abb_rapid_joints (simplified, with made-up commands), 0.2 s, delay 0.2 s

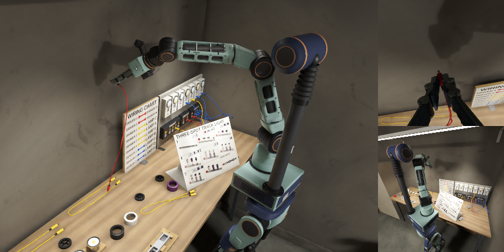R joints -62 18 -17 74 -27 45 43, 563 435 587, 76 22 -61, 28 -96 1, 11. Torso joints 425. Base. Camera -398 1134 1036, 55 -69 -48, -74 -66 10
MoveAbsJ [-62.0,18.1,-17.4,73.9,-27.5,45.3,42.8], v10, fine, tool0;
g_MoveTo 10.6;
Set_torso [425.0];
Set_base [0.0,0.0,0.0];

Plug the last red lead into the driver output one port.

MoveAbsJ [-61.4,19.3,-16.9,63.8,-26.6,53.5,40.8], v300, fine, tool0;
g_MoveTo 0.3;
Set_base [0.0,-0.2,0.0];
